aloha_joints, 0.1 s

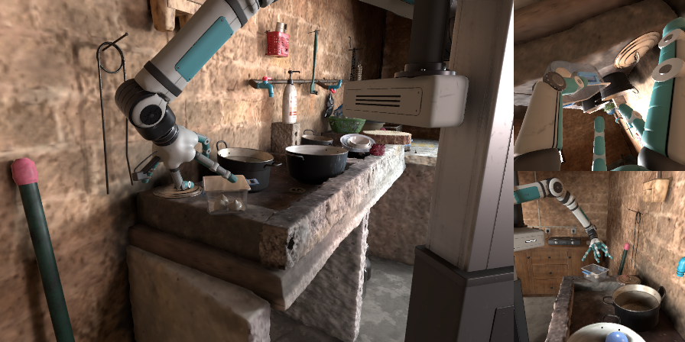R joints -88 65 70 -45 77 135, 254 563 174, 68 -35 -64, 60 -22 77, 67, tips 0 -42 147, 112 -37 129, 25 34 146, -24 33 146, -112 -37 129. Torso joints 875. Camera -536 582 350, 95 -22 -23, -22 -97 0
[-1.536, 1.141, 1.225, -0.793, 1.341, 2.357, 0.43, 0.000, -0.042, 0.147, 0.112, -0.037, 0.129, 0.025, 0.034, 0.146, -0.024, 0.033, 0.146, -0.112, -0.037, 0.129, 0.875]

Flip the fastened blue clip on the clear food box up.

[-1.531, 1.190, 1.206, -0.812, 1.343, 2.398, 0.42, 0.000, -0.042, 0.147, 0.113, -0.037, 0.129, 0.025, 0.034, 0.146, -0.024, 0.033, 0.146, -0.113, -0.037, 0.129, 0.875]
